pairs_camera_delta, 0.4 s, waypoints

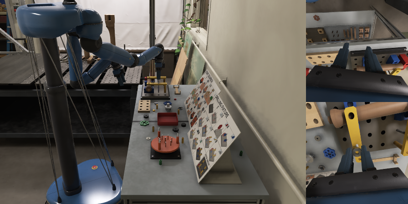R 43 -191 1977, 0 91 41, 0 -41 91, 23. L -231 -147 1942, 28 84 47, 19 -53 83, 40. Base. Camera 798, 0 -91 -41

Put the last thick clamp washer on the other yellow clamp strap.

R: position x=+0 y=+16 z=+8 rotation rx=+0.1 ry=+0.0 rz=+0.0 grip=-23 | L: position x=+0 y=+0 z=+0 | base forward=+0 left=+0 turn_left=+0.0
